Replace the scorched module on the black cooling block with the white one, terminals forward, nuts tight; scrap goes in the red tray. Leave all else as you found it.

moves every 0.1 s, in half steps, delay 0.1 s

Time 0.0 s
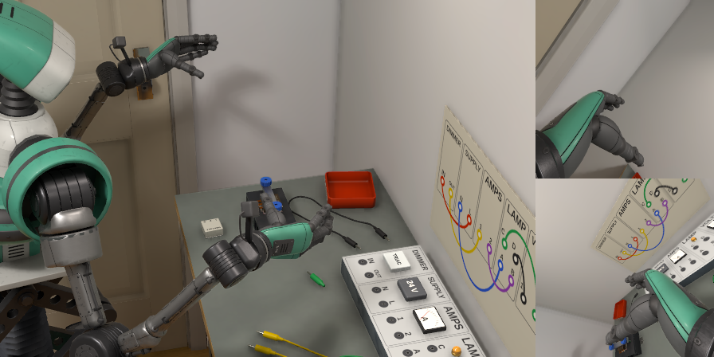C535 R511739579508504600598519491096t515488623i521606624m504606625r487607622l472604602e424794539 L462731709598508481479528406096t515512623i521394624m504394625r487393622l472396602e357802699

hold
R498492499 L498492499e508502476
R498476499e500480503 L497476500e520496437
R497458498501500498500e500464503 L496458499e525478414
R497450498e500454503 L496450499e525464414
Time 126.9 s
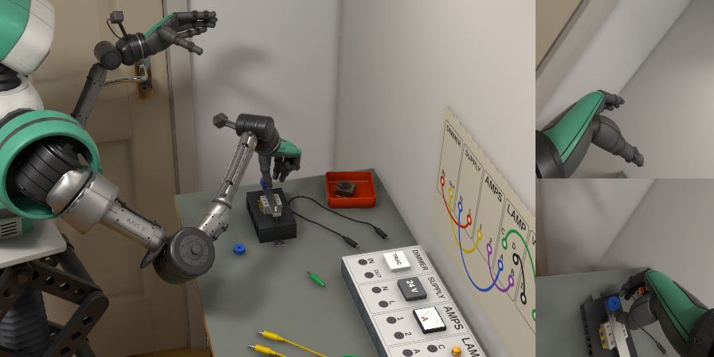C535 R500784666499600500552501585025t515526625i523565625m507566626r490540566l479539560e459763571 L462716709598508480479528406096t515512623i521394624m504394625r487393622l472396602e366788668

R459498527
R456498515t508502500i500501500
R454498485t515504501
R470498470t517507500
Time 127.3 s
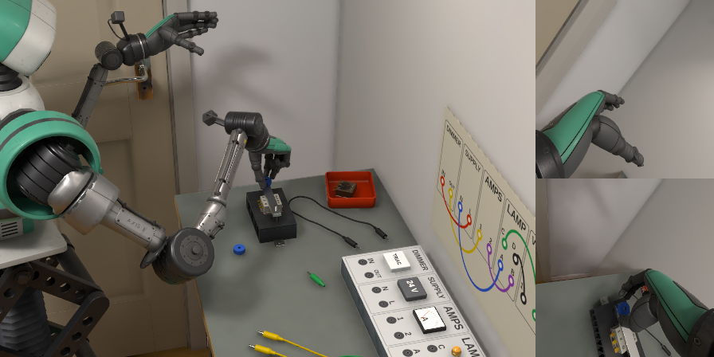C535 R493784669499600500552500585028t510524624i523567625m507567626r490540566l479539560e458765573 L462716708598509480479528406096t515512623i521394624m504394625r487393622l472396602e366788668

R509498469t503502500
R533502473500500500500t498500500m499496499
R544502468m498493498
R540502483t498499500m498491497
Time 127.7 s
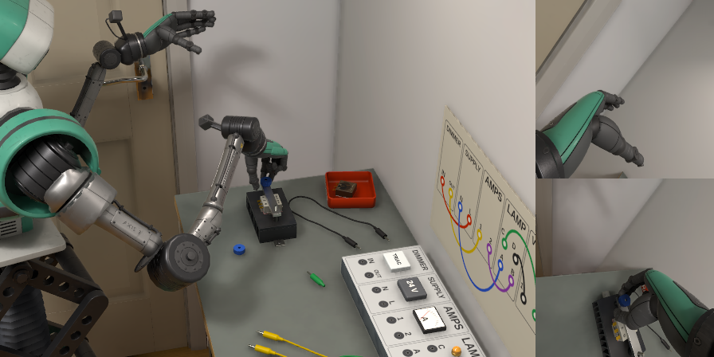C535 R494784664500600501551500586029t517527624i524568626m507573627r490540566l479539560e457765568 L461716710598508481479527406096t515512623i521394624m504394625r487393622l472396602e366788668

R544502511m499491497
R527500531i497493499m500498500
R490500533i499498500m501502501
R466500525
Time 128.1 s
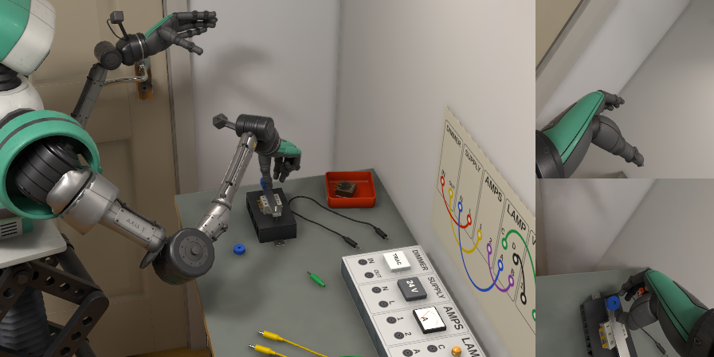C535 R501784666500600500552500585025t515526624i523566625m506565625r490540566l479539560e459764571 L462716709598508480479528406096t515512623i521394624m504394625r487393622l472396602e366788668

R459498527i501501500
R458498513t508502500
R454498485t515504501
R472498474t517507501
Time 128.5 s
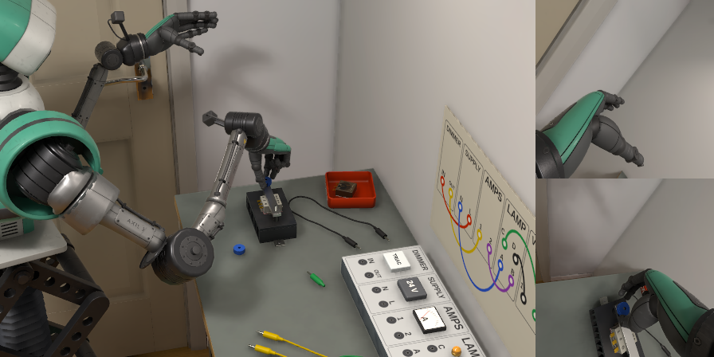C535 R494784669500600500552500586029t510523624i524567625m507567625r490540566l479539560e458765573 L462716708598509480479528406096t515512623i521394624m504394625r487393622l472396602e366788668

R518498483t503502500
R534500495t498500500
R527500498m499496499
Rt498499500m499499500
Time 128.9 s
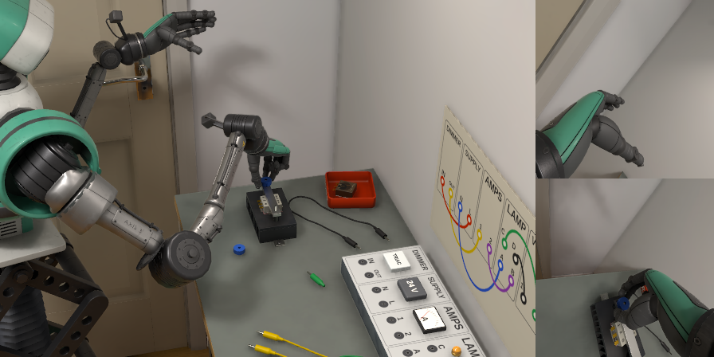C535 R495784666500600500552500585025t517527624i524567625m507568625r490540566l479539560e458765570 L462716709598508481479528406096t515512623i521394624m504394625r487393622l472396602e366788668

hold
hold
hold
Rt500503500i500497500m501497500
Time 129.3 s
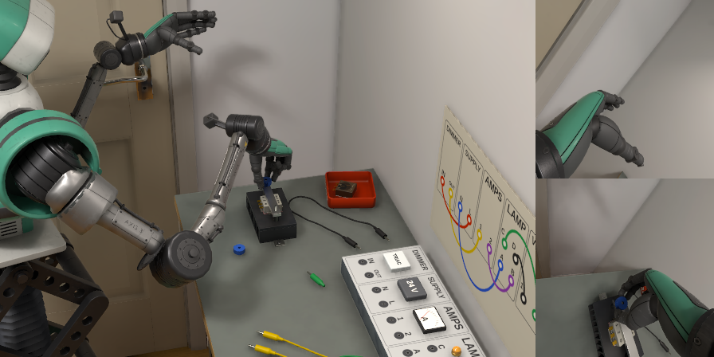C535 R496784666500600500552500585026t515526624i524567625m506567626r490540566l479539560e458765570 L462716709598508480479528406096t515512623i521394624m504394625r487393622l472396602e366788668

Rt500505500i500495500m501495500
Rt500505500i500495500m500494500
Rt499500500i500494500m500494500
Rt500508498i499496499m500496498
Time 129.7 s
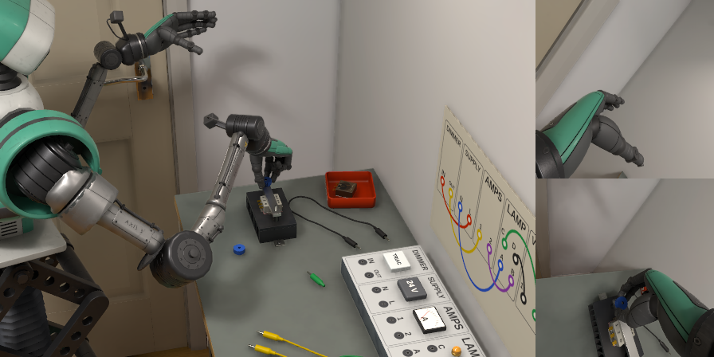C535 R496784666500600500552500585019t515529625i524563626m506563626r490540566l479539560e458765570 L462716709598508480479528406096t515512623i521394624m504394625r487393622l472396602e366788668

Rt502522492i498490496m499490495r500500497l500500498
Rt504535484i497485493m499485491
Rt504537483i497484493m499484491r500500497l501500497
Ri497482493m499483492r500500497
Rl501501498
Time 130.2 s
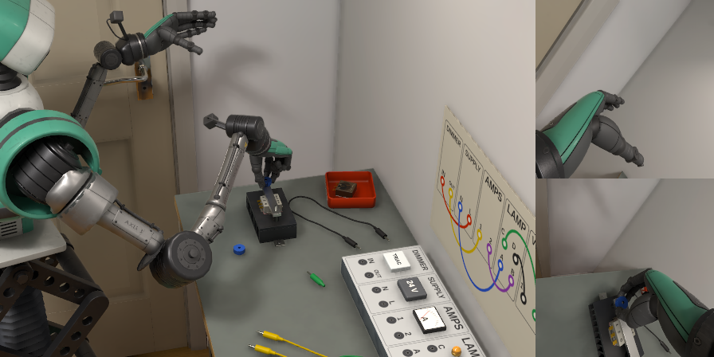C535 R496784666500600500552500585014t516532624i524561625m506561625r490540563l479539557e458765570 L462716709598508480479528406096t515512623i521394624m504394625r487393622l472396602e366788668

Rr500500497l501501498
Ri496483493l500500498
Rr500501497l500500498
R500498500500502500500
R500498500500516500500r500501498l500501498
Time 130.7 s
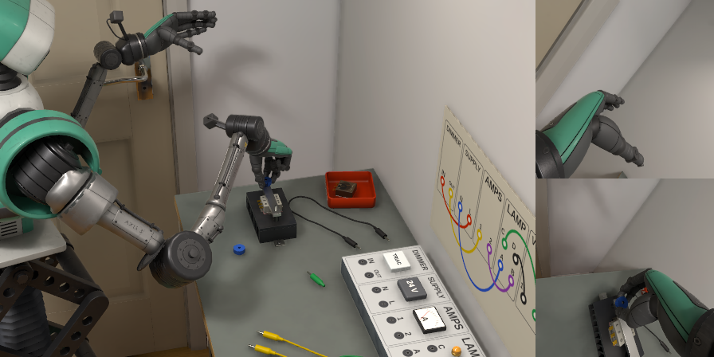C535 R496784666500600500552500585014t515532624i524561625m505560625r490540559l479540554e458765570 L462716709598508480479528406096t515512623i521394624m504394625r487393622l472396602e366788668

R500498500500532500500
R500498500500540500500
R502498501498542499500m500484492r500501499l500501499
R503498500498540499500t508534484i496484494
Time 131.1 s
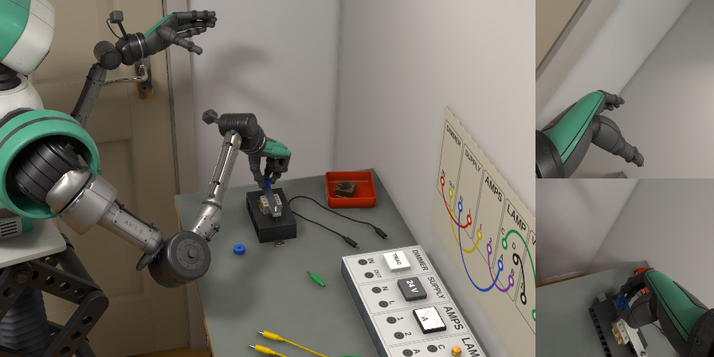C535 R496784666499600500567500574014t512532624i524560625m505561625r490541557l478541552e457766572 L462716709598508480479528406096t515512623i521394624m504394625r487393622l472396602e366788668

R501498498500540497500e498502519
R502498497500542497500t512533485i497486494r500501499
R502498497500540500500
R502498497500530500500t513532486
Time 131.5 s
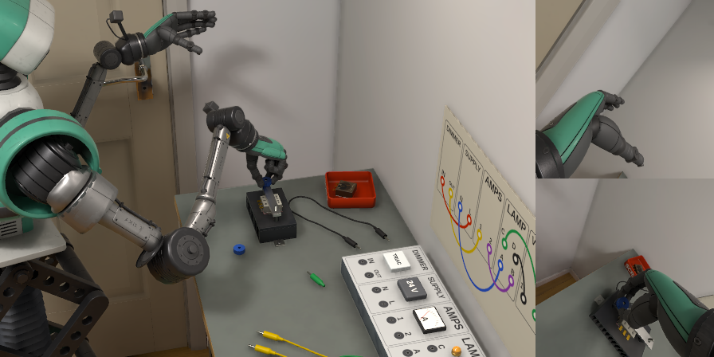C535 R495784666500600500586500551013t509532623i524559625m505562625r490542556l478542551e456767576 L462716709598508481479527406096t515512623i521394624m504394625r487393622l472396602e366788668

R502498497498520499500i497487495
R502498497498516499500t514532486
R500500500500498500500t515531486
hold
